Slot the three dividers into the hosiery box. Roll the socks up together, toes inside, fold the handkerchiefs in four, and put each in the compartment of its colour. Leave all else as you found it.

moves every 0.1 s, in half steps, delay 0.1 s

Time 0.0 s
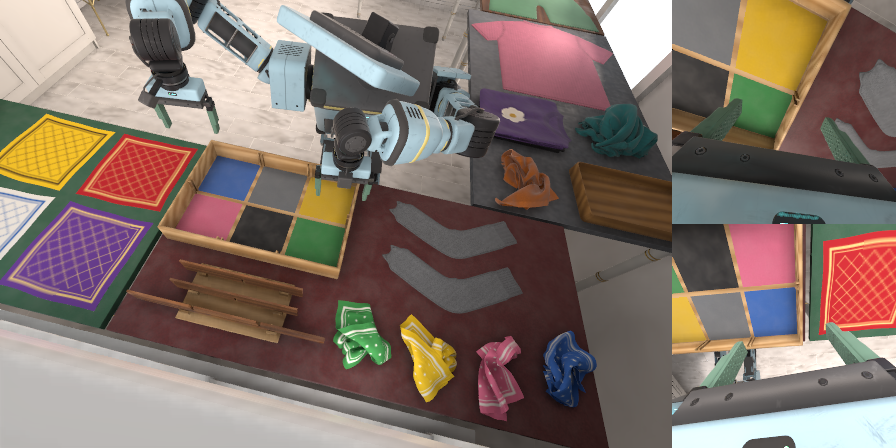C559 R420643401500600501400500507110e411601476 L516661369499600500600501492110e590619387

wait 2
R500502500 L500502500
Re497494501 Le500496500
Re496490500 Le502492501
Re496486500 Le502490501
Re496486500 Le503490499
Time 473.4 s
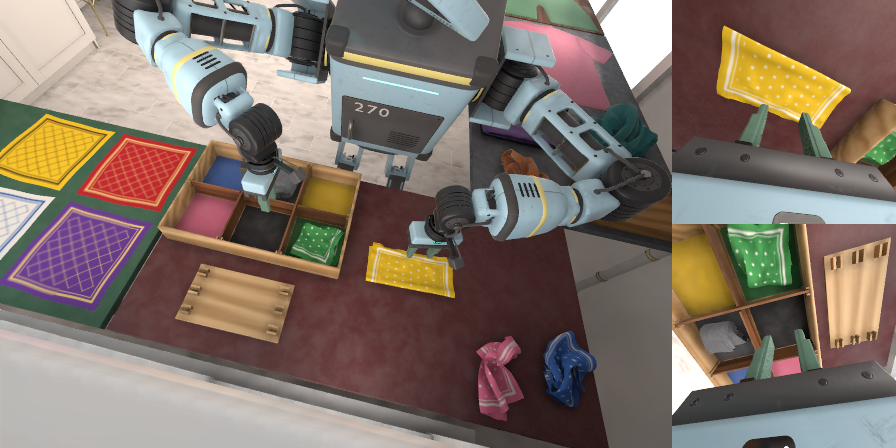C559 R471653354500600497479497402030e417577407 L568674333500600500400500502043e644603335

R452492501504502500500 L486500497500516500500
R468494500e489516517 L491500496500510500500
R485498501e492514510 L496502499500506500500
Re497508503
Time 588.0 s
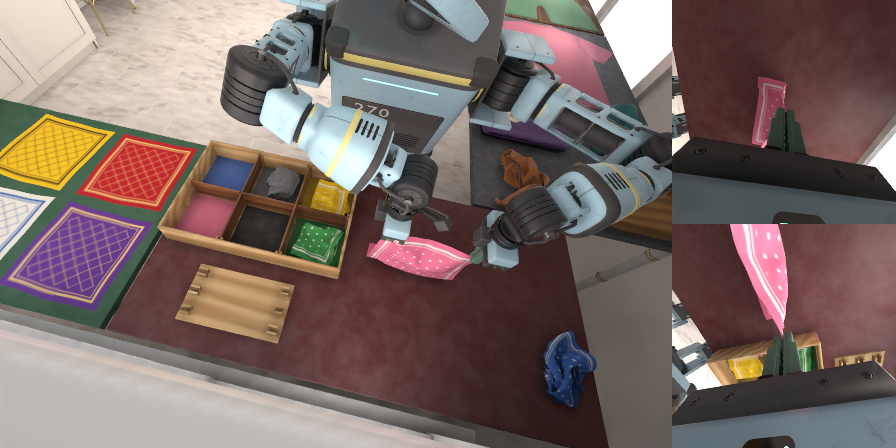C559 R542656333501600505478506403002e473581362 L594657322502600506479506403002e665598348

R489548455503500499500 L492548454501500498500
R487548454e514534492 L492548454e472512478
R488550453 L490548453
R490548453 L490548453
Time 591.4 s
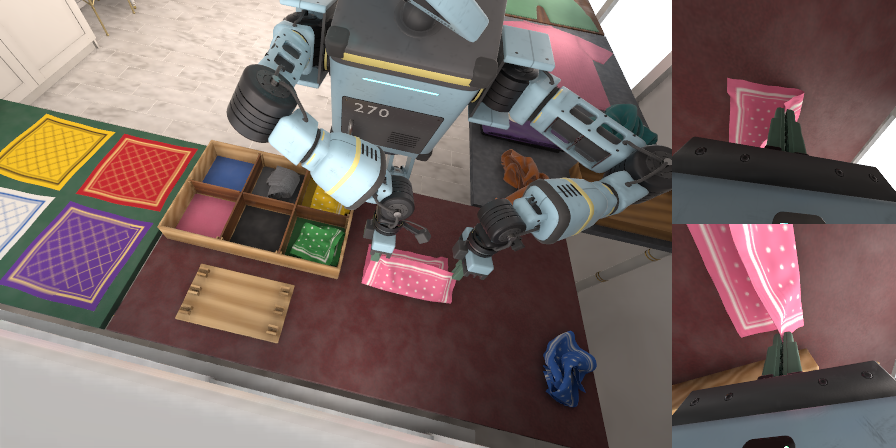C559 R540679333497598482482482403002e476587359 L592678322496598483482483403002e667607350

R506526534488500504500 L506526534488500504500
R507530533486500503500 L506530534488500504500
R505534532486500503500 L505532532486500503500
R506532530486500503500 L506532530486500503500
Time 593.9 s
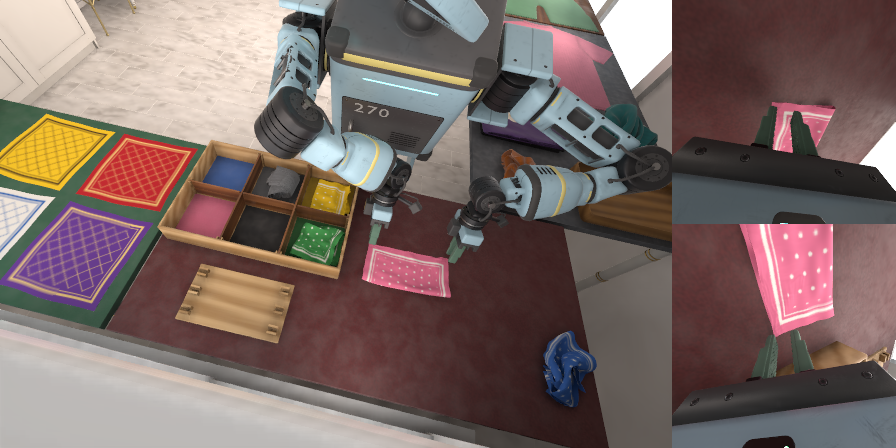C559 R541690352491591459484458411023e486594357 L599689340494595470483469406021e676614360

R496476500 L506474500510500497503
R496474499 L505474498510500497500
R498476499 L504476500510500497500
R498480499 L503480499507500498500
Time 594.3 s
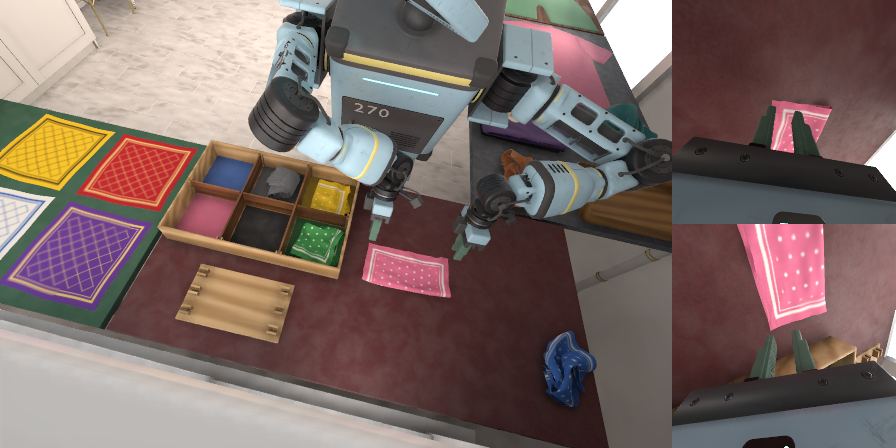C559 R540685352491591459484458411023e484591358 L600684340495597476482476405024e676611361

R498486499500500500503e497484503 L502486501504500500500
R498492499
L500498500
hold
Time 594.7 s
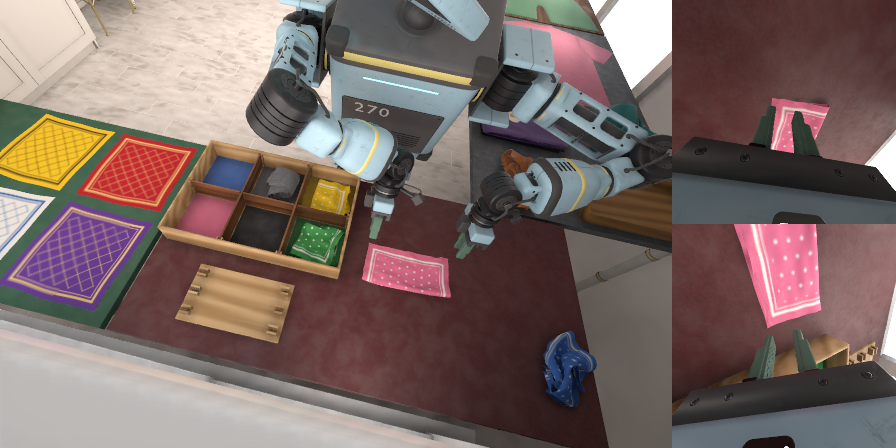C559 R540682352491591459484458411026e484588358 L600681340496598479482479404024e677609361

hold
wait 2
R493486495505502498500 L497488492505506498504
R485468490513502494503 L489476483508512497509
R474450484522502493500 L482464474510520495500
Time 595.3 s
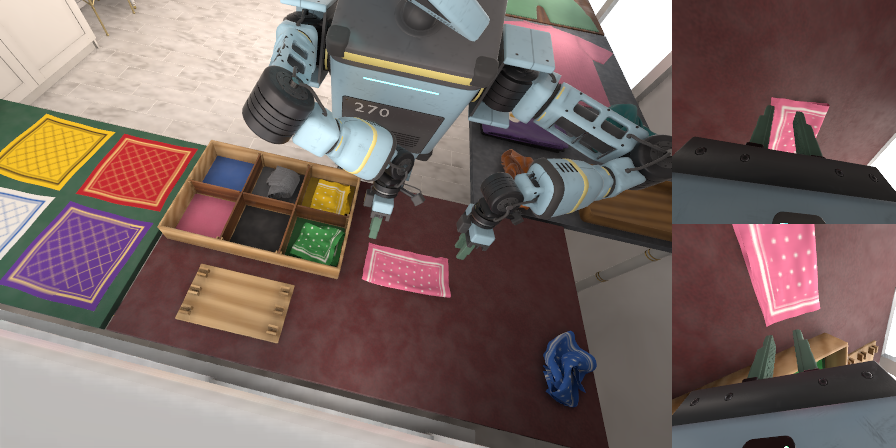C559 R539680351491592462483461410028e482587359 L600680339496598482479481404033e676609360

R466440483526502493500 L477458470514526492503
R457438484527502491500 L473464477513530494500e469472464
R446448490523502492500e421474532 L471478487510532495500
R432462498514502497500e422480534 L476486491506532496500
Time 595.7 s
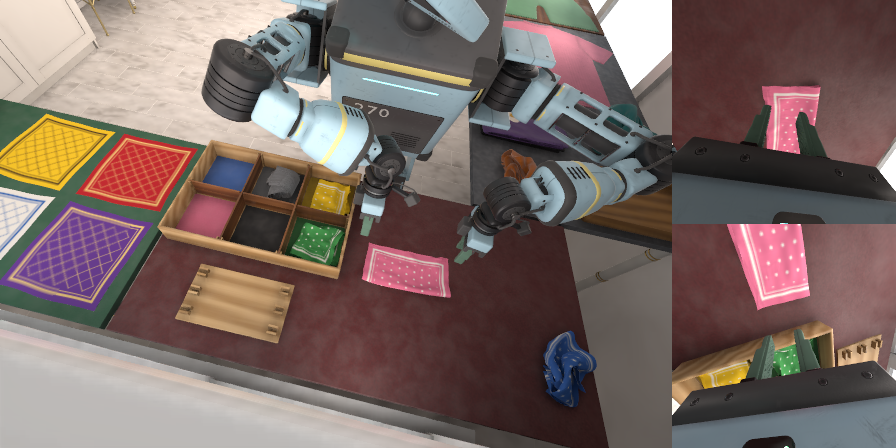C559 R531668348496598480479480404029e466580363 L595672334497600491459491409036e671604354

R422472502509500499500e421484538 L481490495501532496500
R416484506507500498500e421492545 L482496497501534498500
R416484506504500500500e423492550 L480494497503534499503
R415484508506500500500e431496551 L480496497503532499500
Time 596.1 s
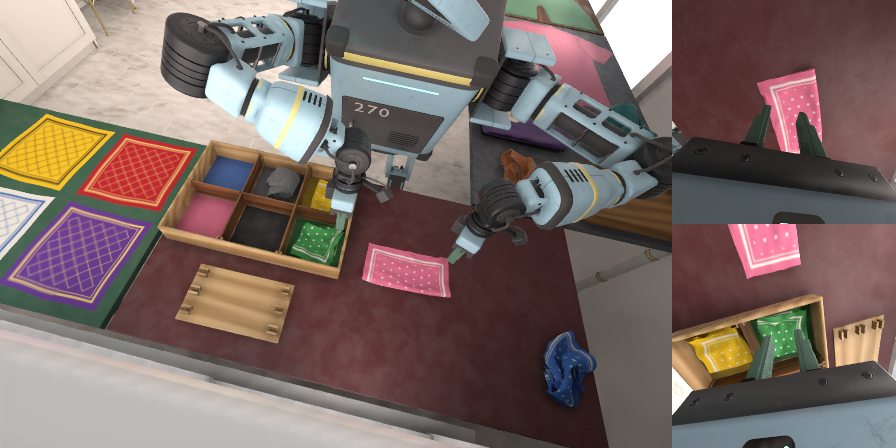C559 R514662348498599487478487403029e448577372 L590670333498600494437494422036e666601349

R415484508506500500500e432500555 L479496498501532498500
R415482508504500500500e434500560 L477496498501534498500
R415484508504500500500e437500564 L477498498503534499500
R415484510506500500500 L477498500503534499500
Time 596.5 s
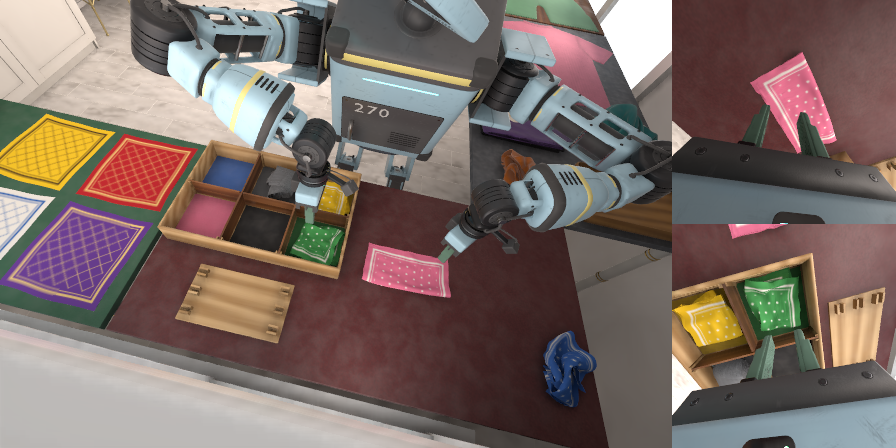C559 R496658350499600491478491403029e432576385 L585669332498600496420496441039e662601346

R415484510506500500500 L477498500503534497500
R415484508506500500500 L477498498501534496500
R415484508506502500500 L477498500501534498503
R415484508506502500500e463510563 L477498500503532499500
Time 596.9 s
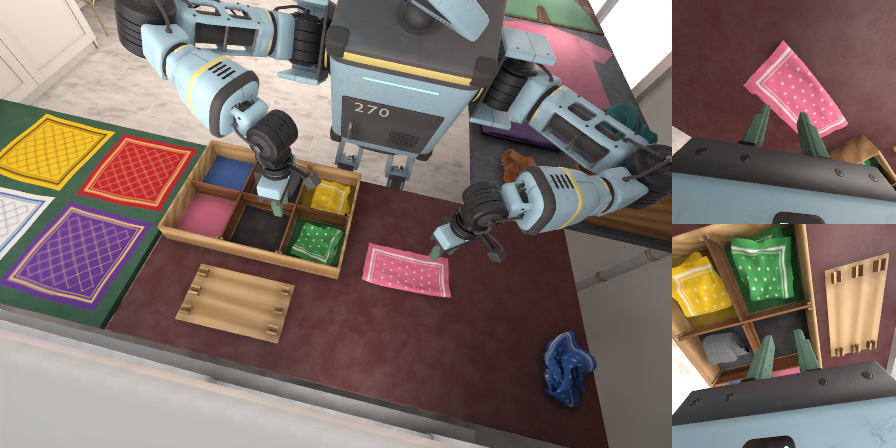C559 R477654352500600496479496402029e420579399 L580669332499600498407499464039e656600342

R417484509504500500500e467512562 L479496498503532499500
R435488507504500500500e478510545 L481496499501526498500
R453492505 L487498499501518498500
R476494501502500501500 L494500498500510500500
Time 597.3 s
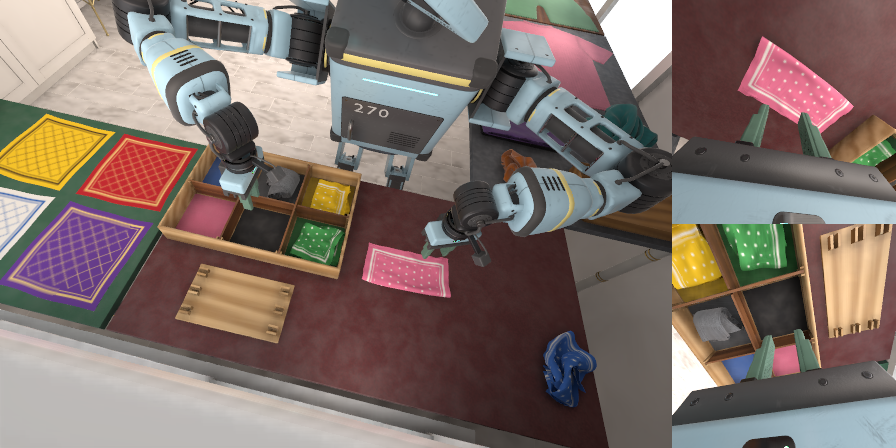C559 R462651354501600499478499402029e413582412 L576668332500600500401500484042e652600339

hold
L500500500
hold
L497500501
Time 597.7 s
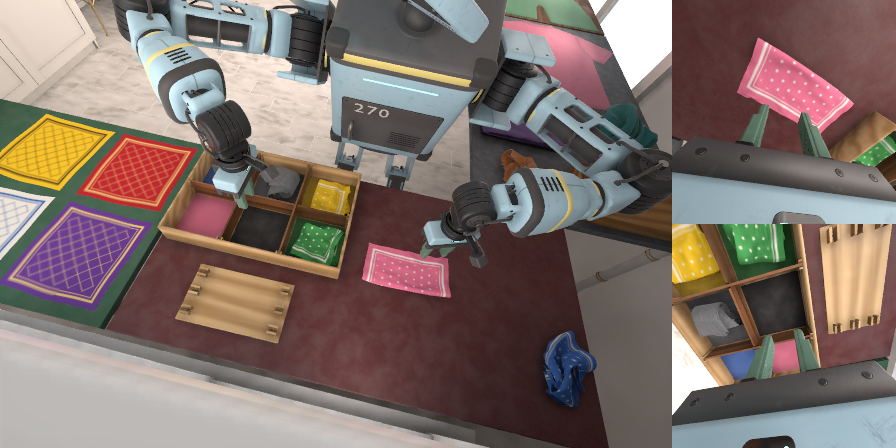C559 R460651354500600500478500402029e412582414 L575668331500600500401500487042e651600339

L489506502500502500500
R500500500 L477514504500506500500
L466522506501510498500
L454528508501512498500
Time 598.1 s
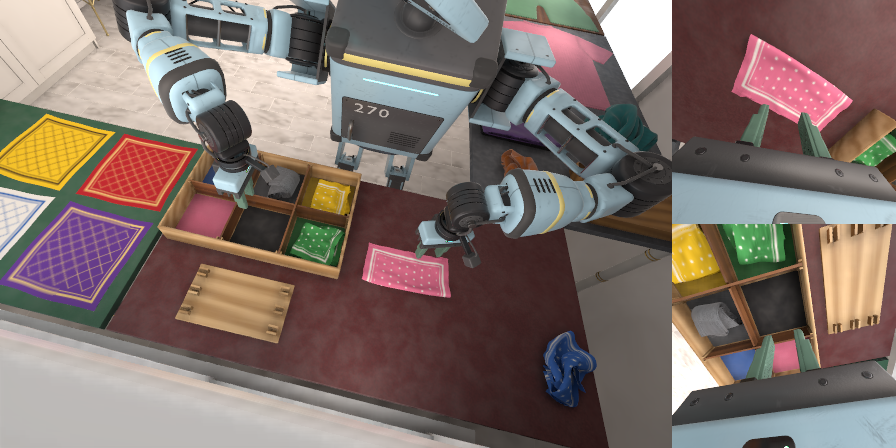C559 R460651354500600500478500402029e412582414 L572670332500600500400500490042e648601338

L450530508500514500500
L450532508500514500500
L451530509501514498500
L450530508499514497500e444512485
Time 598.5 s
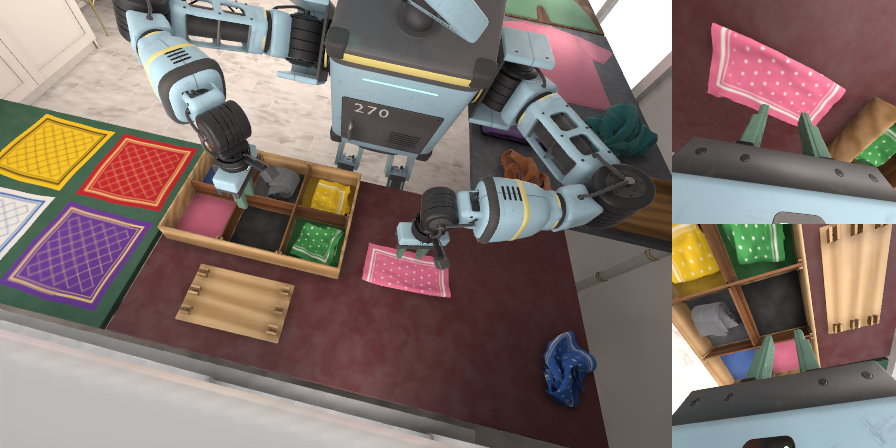C559 R460651354500600500478500402029e412582414 L561677334501600500400501500042e637605333

L450530508498514499500e442512489
L450532508500514500500e443518491
L452532507500514500500e447520493
L454534508500514500500
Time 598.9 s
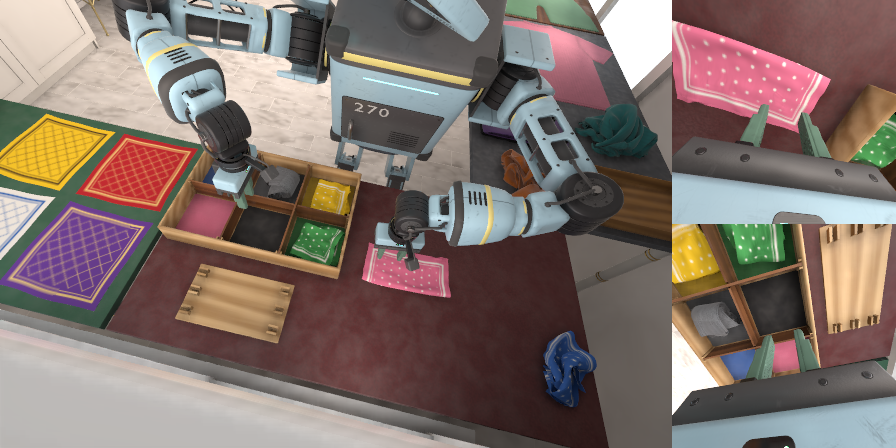C559 R460651354500600500478500402029e412582414 L550684336503600500401503511042e624608330

L460540508500508500500
L470548506
L481542504
L489530502
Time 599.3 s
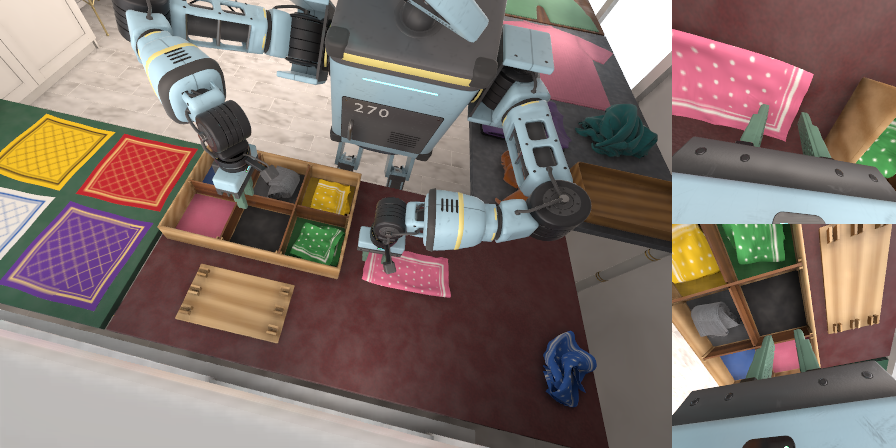C559 R460651354500600500478500402029e412582414 L542694337503600500401503516042e613615330

L495516502
hold
L500500500500502500500
hold
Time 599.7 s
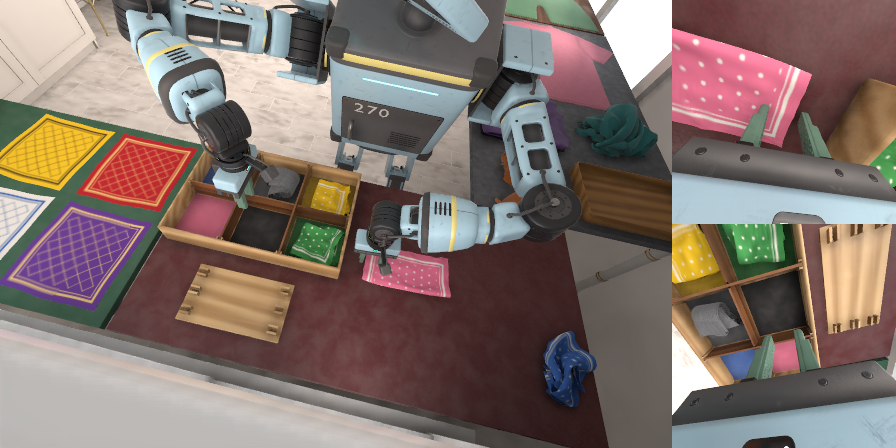C559 R460651354500600500478500402029e412582414 L541696337503600500401503516042e613617330

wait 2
L500502500
L500506500
L502510501
L502508501
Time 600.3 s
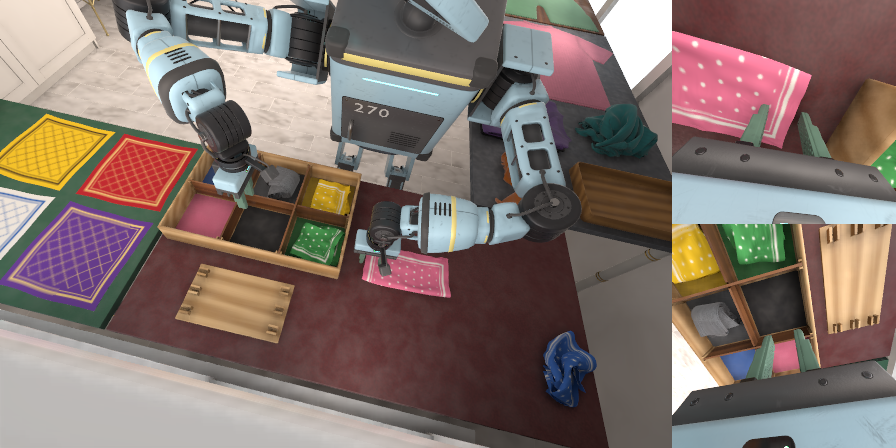C559 R460651354500600500478500402029e412582414 L541696337503600500401503517042e612617330

L500508500
L500510500
hold
L502508501
